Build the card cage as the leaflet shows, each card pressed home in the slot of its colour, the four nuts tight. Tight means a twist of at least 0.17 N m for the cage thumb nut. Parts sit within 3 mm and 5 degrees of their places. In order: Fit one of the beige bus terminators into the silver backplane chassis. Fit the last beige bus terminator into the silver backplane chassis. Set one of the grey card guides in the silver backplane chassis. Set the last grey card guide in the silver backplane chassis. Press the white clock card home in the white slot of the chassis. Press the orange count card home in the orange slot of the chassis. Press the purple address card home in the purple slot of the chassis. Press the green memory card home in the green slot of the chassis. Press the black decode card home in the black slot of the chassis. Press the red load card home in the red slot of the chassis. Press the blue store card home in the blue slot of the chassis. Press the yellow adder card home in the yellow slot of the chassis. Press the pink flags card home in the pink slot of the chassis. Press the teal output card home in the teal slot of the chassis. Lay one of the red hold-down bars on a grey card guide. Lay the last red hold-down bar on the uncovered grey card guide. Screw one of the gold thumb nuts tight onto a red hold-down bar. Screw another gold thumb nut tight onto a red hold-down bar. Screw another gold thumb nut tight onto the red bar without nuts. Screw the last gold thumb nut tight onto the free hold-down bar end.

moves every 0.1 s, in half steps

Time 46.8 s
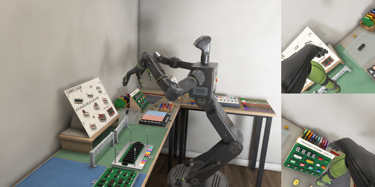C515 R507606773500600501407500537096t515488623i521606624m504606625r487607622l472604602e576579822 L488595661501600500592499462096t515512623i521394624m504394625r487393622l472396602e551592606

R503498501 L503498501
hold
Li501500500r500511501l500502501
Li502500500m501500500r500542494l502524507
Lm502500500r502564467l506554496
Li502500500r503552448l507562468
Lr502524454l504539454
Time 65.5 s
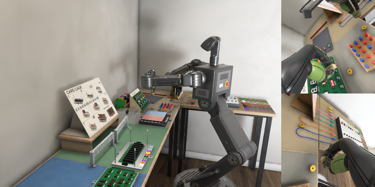C515 R578649792508599491567501574007t516536624i525558625m506558625r490543556l478542551e623579805 L524637764488599503474500403007t514469624i523447626m506447625r490458556l478458550e512590666

L497496490 B488534534
B483544543
B480551550
B478554554
B478555556
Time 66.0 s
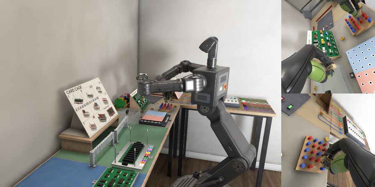C515 R551649752510599494553500585007t516536624i525558625m506558625r490543556l478542551e595579778 L503637715488599501492500400007t514469624i523447626m506447625r490458556l478458550e509590621

B478554555
B480551552
B482545545
B486536537
B490526526
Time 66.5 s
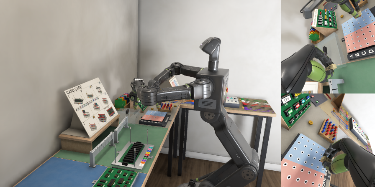C515 R534648714511599496538500592007t516536624i525558625m506558625r490543556l478542551e571579743 L492637670488599500508501400007t514469624i523447626m506447625r490458556l478458550e514590573

B495515515
B499506506
B501508508
B501519518
B501532530
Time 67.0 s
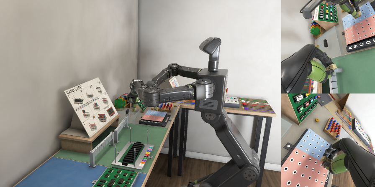C515 R528649702511599495532501595007t516536624i525558625m506558625r490543556l478542551e564579733 L489637656488599497515499401007t514469624i523447626m506447625r490458556l478458550e516590561

B501542540
B501550546
B501555551
B501557553
B500556554
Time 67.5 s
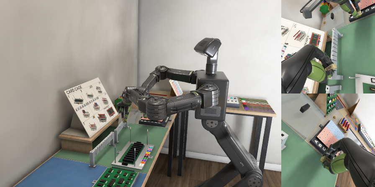C515 R507649655512599498514500599007t516536624i525558625m506558625r490543556l478542551e538579695 L477637602489599496533500406007t514469624i523447626m506447625r490458556l478458550e522590517

B500554552
B500550548
B501544542
B501535533
B501525524
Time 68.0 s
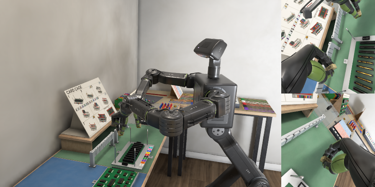C515 R497648613512599501498500600007t516536624i525558625m506558625r490543556l478542551e521579657 L476637556490599495547501412007t514469624i523447626m506447625r490458556l478458550e534590478

B500513513
hold
hold
Lt500482495i498512495m500509496r500499500
hold
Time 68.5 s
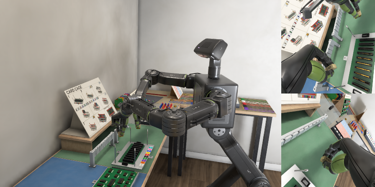C515 R497649612512599500497501600007t516536624i525558625m506558625r490543556l478542551e519579652 L477637555489599494548500412007t514469624i523448625m507446625r490457556l478458550e536590474

L501500493500500500500
hold
hold
Lt503481494i497509496m498510495
hold
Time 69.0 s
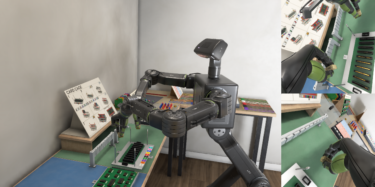C515 R497649611512599500497500600007t516536624i525558625m506558625r490543556l478542551e519579651 L476637553490599494548500412007t513469624i523448625m507446626r490457556l478458550e537590474

hold
L510512484500520500500
L516528465500540500500
L519540450500554500500
L523546445500564500500
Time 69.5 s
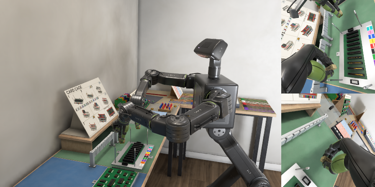C515 R497649611512599500497500600007t516536624i525558625m506558625r490543556l478542551e519579651 L480644545488599498519500402007t513469624i523448625m506446626r490457556l478458550e540594470

L525562444500566500500
L522574451498560501500
L516574465498544501500
L510562481500528500500
L505534493
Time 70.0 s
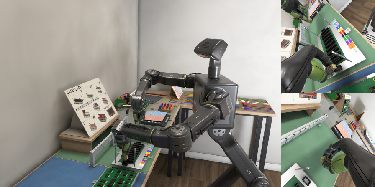C515 R497649611512599500497500600007t516536624i525558625m506558625r490543556l478542551e519579651 L484662535489599504478501403007t513469624i523448625m506446626r490457556l478458550e542603471

L502510499498504501500
Lt504481494m499511494
hold
hold
hold
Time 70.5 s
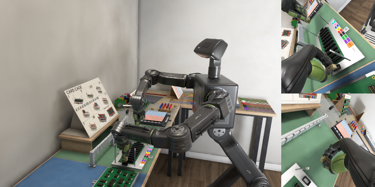C515 R497649611512599500497500600007t516536624i525558625m506558625r490543556l478542551e519579651 L483662535488599503477500403007t514469624i523447625m506447625r490457556l478458550e542604471

L502496504
hold
hold
Ri497490496
hold
hold
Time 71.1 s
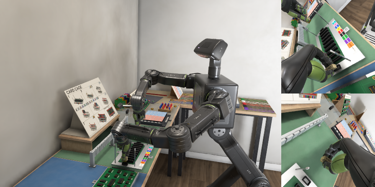C515 R497649611512599500497500600007t516536624i524558625m506558625r490543556l478542551e519579651 L483662535488599503477500403007t514469624i523447625m506447625r490457556l478458550e542604471

L505500504500496500500
L505502506500492500500
L506506503500494500500e503498496
L504510503e500498500
L503514501
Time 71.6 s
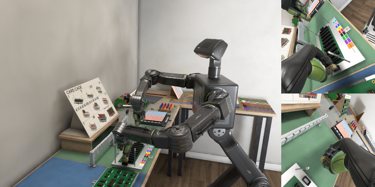C515 R497649611512599500497500600007t516536624i523558625m506558625r490543556l478542551e519579651 L484664536488599503481500402007t514469624i523447625m506447625r490457556l478458550e543604470

L501514502
L501508502
hold
hold
hold
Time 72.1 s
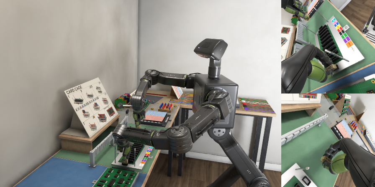C515 R497649611512599500497500600007t516536624i523558625m506558625r490543556l478542551e519579651 L484666536488599503481500402007t514469624i523448625m506447625r490457556l478458550e543605471

Rt501518494 L503506501t504470487i497515492m499515491l500500501
L503512501t506460479i496521489m499520487
L503516501t506460479
L503520501t506459479i495523489m497522487
L503520501
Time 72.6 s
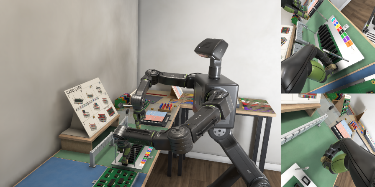C515 R497648611512599500497500600007t515536624i523557625m506558625r490543556l478542551e519579651 L484667536488599503481501402005t514468624i523448625m506447625r490457556l478458551e543606471

Lt507458478i495522489m498521487
hold
hold
R503498492500504500500 L502506499t505467486i495516492m498516491
R505496484500508500500e498488483 L502496499t501488497i499506498m499506498
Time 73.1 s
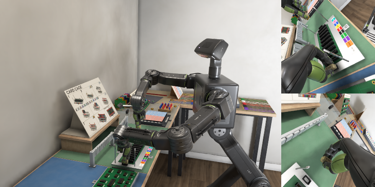C515 R497649609512599500499500600007t515536624i523557625m506558625r490543556l478542551e519579650 L484667536488599503481500402006t515469624i526449625m507447625r490457556l478458551e543606471

R507498478500510500500e497480472 L504494498t500501500i499499500m500499500
R508502476500512500500e496484466 L504490498t499503500i497497500m500497500
R510512475500514500500e496490462 L502464499500498500500t499505500i499495500m500496499
R510520475500514500500e496504466 L500434500501494502500t500515500i500477500m500481499r500502503l501502502
R509526478498512501500e495522473 L487410497501482502500t501513500i500478498m499478498r500503504l500501503
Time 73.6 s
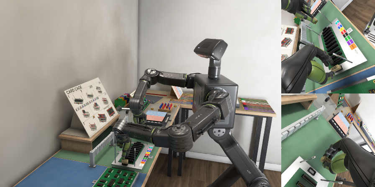C515 R499652602512599499511500599007t515536624i523557625m506558625r490543556l478542551e518576642 L483658536488599502485501401029t514478624i525434626m507435625r490458558l478459552e543602470

R508530480498510501500e496524475 L475398495500466500500t501506500i499484499m499485500r500502506l501502506
R507530483500510500500 L465404493499454498500i499496499
R505528484500510500500 L459420490500446500500i499501501m500501501r500500503l501500502
R504522487498508501500 L456456489501440502500r500500502l500500502e500472496
R505518488498506501500 L456490489500440500500i500501500r500500502e499480498
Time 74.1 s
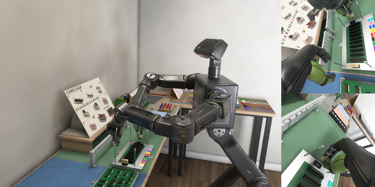C515 R500660597512599497519501598007t515536624i523557625m506558625r490543556l478542551e517582636 L472639532488599496532500405041t515481624i523426626m506425625r490460563l478461558e544592467

R504514491500504500500 L464506492502452499500r500500502
R503512494500504500500 L473506496501464502500r500500502l500500501
L486500498501480502500l501500501
L498498501
hold
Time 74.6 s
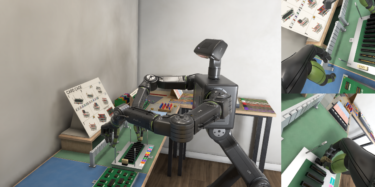C515 R500662596512599497522500598007t515536624i523557625m506558625r490543556l478542551e517584634 L467640531489599495552501415040t515481624i524426625m506426625r490460566l479461559e543591467

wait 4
L503498501
hold
L504498503
hold
hold
R498500501500502500500
R493504499500504500500
